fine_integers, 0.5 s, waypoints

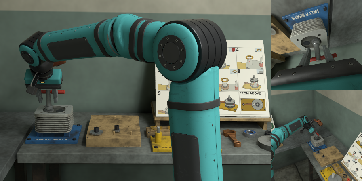R 747 168 977, 50 -23 -84, 41 91 0, 40. Camera -537 466 1354, 87 -42 -26, -43 -90 2
74656,16825,97715,5405,25173,-1645,3956

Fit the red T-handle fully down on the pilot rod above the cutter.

70372,18698,106795,5433,25246,-1605,6070
